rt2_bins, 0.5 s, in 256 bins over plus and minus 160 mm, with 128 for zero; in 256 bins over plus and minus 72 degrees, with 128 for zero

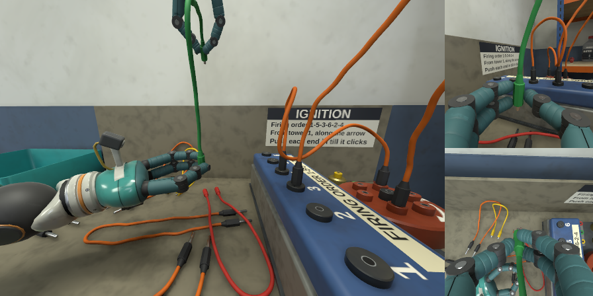R 560 7 1212, 47 -7 -88, -7 -100 4, 1, tips 0 -12 144, 12 6 147, -12 6 145. L 463 18 978, 34 -93 11, -93 -35 -10, 11, tips 0 14 146, 12 -14 147, -12 -14 148. Base. Head -4 13. Camera 201 -7 1073, 97 -7 -23, -7 -100 0

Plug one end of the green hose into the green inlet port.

0 128 128 128 128 128 128 255 128 128 128 128 128 128 128 128 128 128 128 128 128 128 128 255 128 121 124 128 132 125 128 133 125 128 128 128 128 128
